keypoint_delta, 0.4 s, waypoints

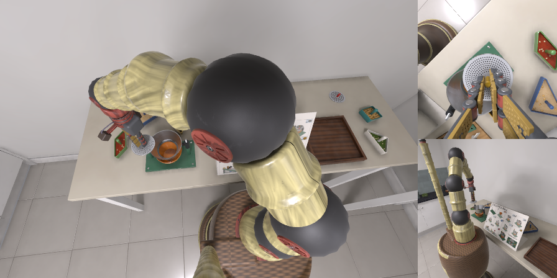R -264 639 317, -1 100 -2, -84 0 54, 9. Camera 871, 0 89 46, 100 0 0

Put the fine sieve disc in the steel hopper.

R565524531491500504508500498
